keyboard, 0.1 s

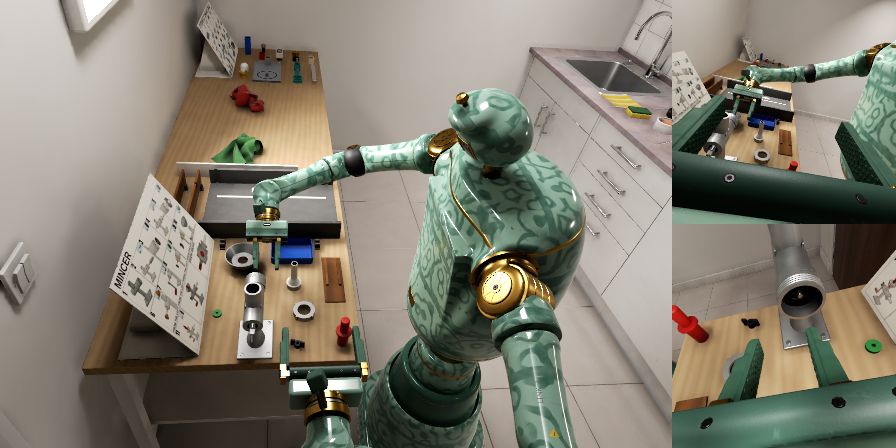R -113 872 837, 7 48 -88, -100 0 -8, 44. L 27 647 463, -9 0 100, 100 0 9, 110. Base. Camera 1811, 5 65 76, 100 -8 0

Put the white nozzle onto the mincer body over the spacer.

R> d8 r1 w6 i6
